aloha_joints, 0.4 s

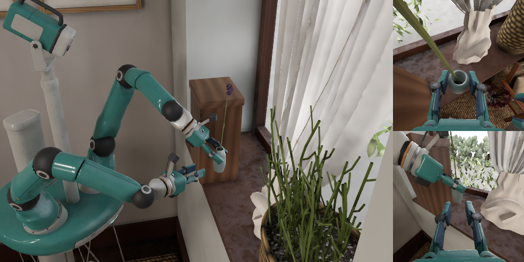R joints -15 40 80 75 55 67, 595 108 223, 18 97 -14, 98 -18 0, 30. L joints -15 14 96 -63 40 60, 617 235 218, 74 19 -64, 25 -97 0, 42. Torso joints 582. Camera 1169 -795 1011, -46 73 -51, 84 54 0
[-0.258, 0.238, 1.682, -1.100, 0.707, 1.046, 0.44, -0.256, 0.694, 1.401, 1.316, 0.962, 1.172, 0.31, 0.582]

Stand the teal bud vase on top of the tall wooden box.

[-0.345, 0.212, 1.373, -0.878, 0.968, 0.741, 0.34, -0.256, 0.694, 1.401, 1.316, 0.962, 1.172, 0.31, 0.582]
